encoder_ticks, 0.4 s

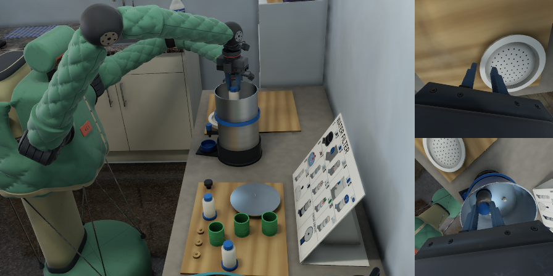R joints 145 10 -137 93 -32 68 160, 746 35 281, 0 0 -100, 93 -38 0, 26. L joints 101 58 -97 111 -85 90 -152, 728 315 70, 0 0 -100, -42 -91 0, 32. Torso joints 474. Base. Camera 832 -1430 984, -12 84 -53, 99 9 -8
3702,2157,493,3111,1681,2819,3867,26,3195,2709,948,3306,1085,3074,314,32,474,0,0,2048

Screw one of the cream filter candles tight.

3699,2159,496,3113,1676,2820,3854,41,3195,2710,948,3306,1085,3074,314,32,474,0,0,2048
